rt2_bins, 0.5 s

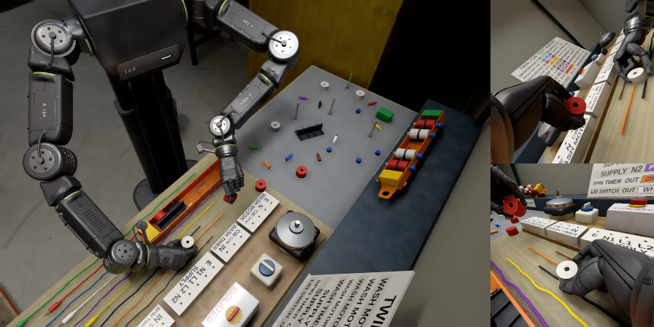R 565 -156 872, -36 61 -71, 86 51 0, 20, tips 13 16 104, 14 58 105, 5 38 53, -8 35 47, -18 35 43. L 548 7 967, 46 -13 -88, -79 40 -47, 19, tips 13 -17 105, 13 -61 105, 5 -38 53, -9 -36 47, -18 -35 43. Base. Camera 962 -238 1748, -50 35 -79, 57 82 1

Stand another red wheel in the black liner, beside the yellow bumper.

0 128 128 128 128 128 128 242 129 128 128 128 128 128 128 128 128 127 129 127 128 128 128 105 71 127 186 108 82 243 128 128 128 128 128 128 128 128 128 128 128 128 128 128 128 128 128 128
